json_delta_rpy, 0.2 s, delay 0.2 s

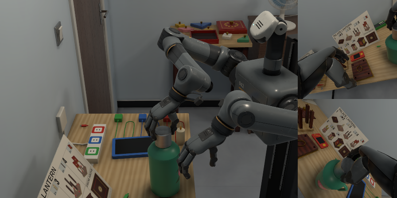R 506 57 1037, -2 -1 -100, 100 -2 -2, 51, tips 16 15 123, 27 83 124, 6 82 124, -15 75 121. L 489 310 1088, -1 1 -100, -100 8 1, 70, tips 17 -4 123, 28 -90 125, 6 -90 125, -16 -90 121. Camera 863 1085 1818, -25 -83 -51, -95 31 -4

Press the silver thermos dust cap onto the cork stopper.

{"right": {"position": {"x": -0.2, "y": -0.1, "z": -0.6}, "rotation": {"roll": 0.2, "pitch": -0.8, "yaw": 0.0}, "grip": 0.40, "thumb": {"thumb_x": -3.9, "thumb_y": -29.5, "thumb_z": 7.1}, "index": {"index_x": 1.5, "index_y": 17.3, "index_z": 2.1}, "middle": {"middle_x": 0.0, "middle_y": 10.8, "middle_z": 2.0}}}
